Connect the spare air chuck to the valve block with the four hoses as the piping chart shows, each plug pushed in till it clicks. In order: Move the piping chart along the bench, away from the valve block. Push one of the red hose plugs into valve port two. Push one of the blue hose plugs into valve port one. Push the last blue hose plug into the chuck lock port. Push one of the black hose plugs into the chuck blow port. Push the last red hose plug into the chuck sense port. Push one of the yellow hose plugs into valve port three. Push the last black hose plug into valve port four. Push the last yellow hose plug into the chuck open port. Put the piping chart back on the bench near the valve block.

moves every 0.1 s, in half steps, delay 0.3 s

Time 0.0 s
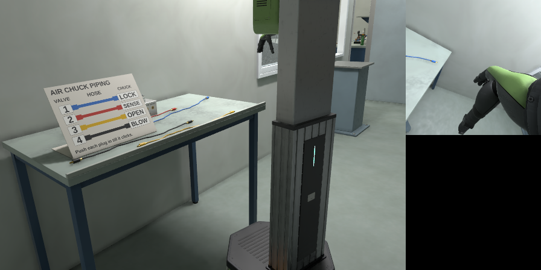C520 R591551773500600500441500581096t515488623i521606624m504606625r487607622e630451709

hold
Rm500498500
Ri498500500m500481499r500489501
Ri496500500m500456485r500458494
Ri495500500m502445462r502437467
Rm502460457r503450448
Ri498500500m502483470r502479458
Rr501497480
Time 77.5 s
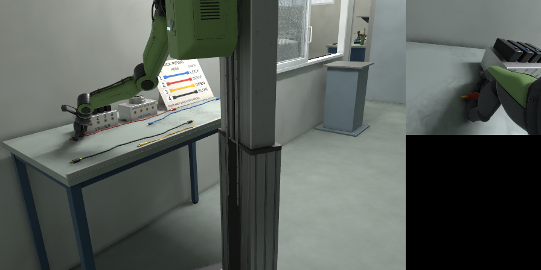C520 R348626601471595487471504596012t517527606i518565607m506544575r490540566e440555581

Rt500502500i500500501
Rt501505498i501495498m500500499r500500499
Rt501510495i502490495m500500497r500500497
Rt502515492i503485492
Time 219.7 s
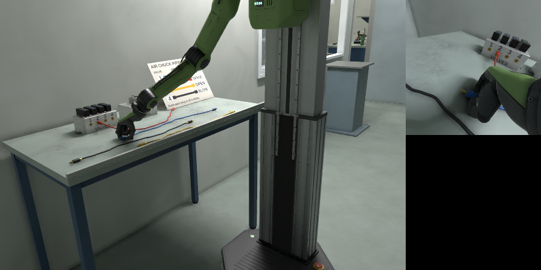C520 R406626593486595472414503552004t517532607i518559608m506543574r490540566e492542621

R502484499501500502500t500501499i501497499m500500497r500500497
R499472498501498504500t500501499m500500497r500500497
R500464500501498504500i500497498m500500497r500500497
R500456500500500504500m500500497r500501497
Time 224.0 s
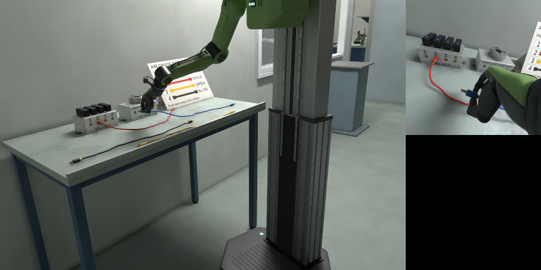C520 R426605628476595480452506587004t517533606i519558607m506545563r490543556e513539650

Rt501503498i501496498
Rt500501499i500497499
hold
hold
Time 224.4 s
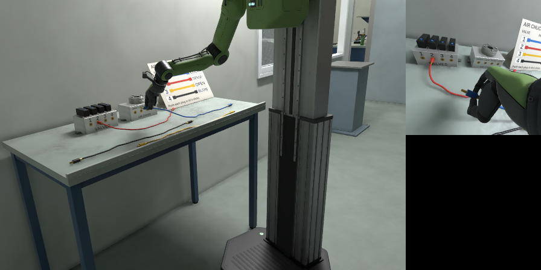C520 R430600623476595480462509592003t517533606i519558607m506545563r490543556e514541648

hold
hold
B506500500
B517500500
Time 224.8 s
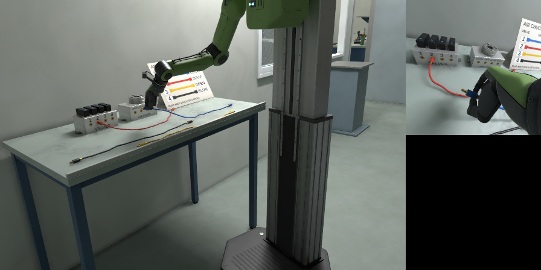C520 R430600623476595480462509592004t517533606i518559607m506545563r490543556e514541648

B531500500
B543500500
B553500501
B560500501
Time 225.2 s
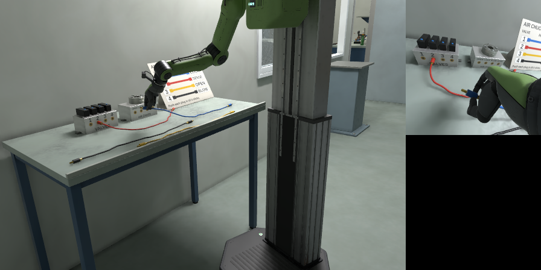C520 R428600622476595480462510592004t517533606i518559607m506545563r490543556e511541646

B565500501
B567500501
B566500501
B561500501
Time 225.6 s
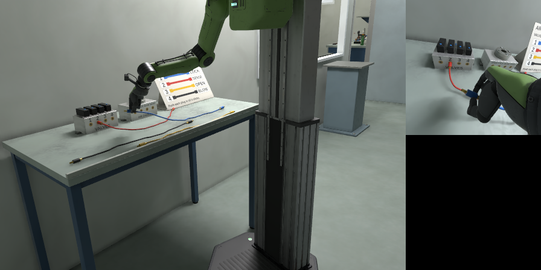C520 R410600610476595480462509592004t517533606i518559607m506545563r490543556e494541635

B554500500
B544500500
B533500500
B520500500
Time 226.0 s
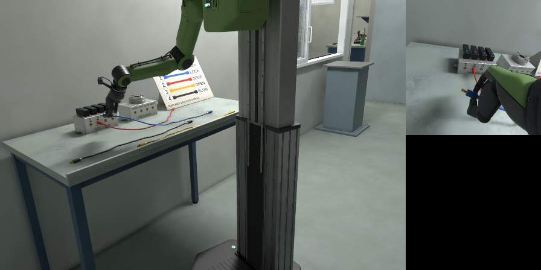C520 R390600597476595480462509592004t517533606i518559607m506545563r490543556e472541620

hold
hold
hold
hold
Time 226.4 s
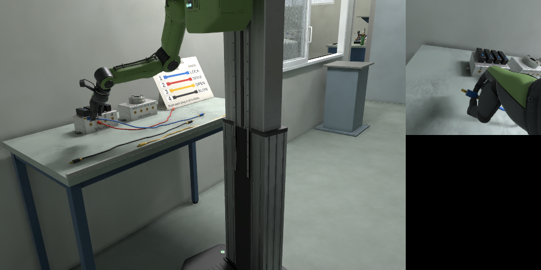C520 R375601587477595481462509592004t517533606i518559607m506545563r490543556e459541612

hold
hold
hold
hold
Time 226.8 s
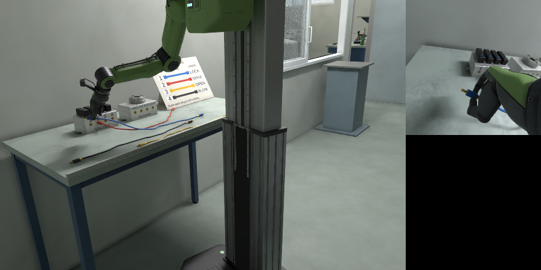C520 R376600587476595480462509592004t517533606i518559607m506545563r490543556e459541612

hold
hold
hold
hold
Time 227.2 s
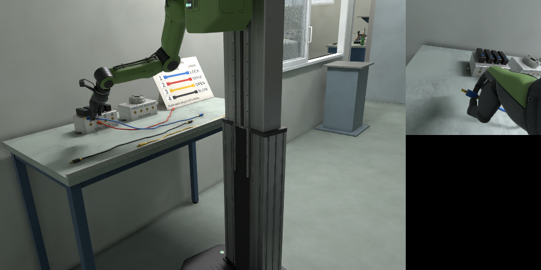C520 R375600587476595480462509592004t517533606i518559607m506545563r490543556e459541612

R504500502 B501500500
R508500504 B504500500
R512500506 B507500500
R512502506 B508500500
